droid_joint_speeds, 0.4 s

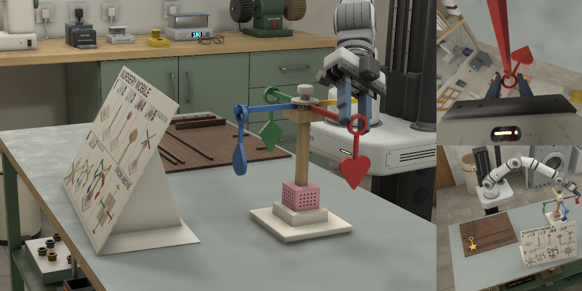R joints -49 40 70 8 21 128, 580 625 1048, 45 60 -67, -86 9 -50, 35. Torso joints 443. Base. Camera 1359 1547 1338, -47 -84 -27, -87 49 1

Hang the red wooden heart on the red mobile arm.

[0.05, -0.11, 0.20, 0.14, -0.08, -0.17, 0.78, 0.000, 0.000, 0.000, 0.000]
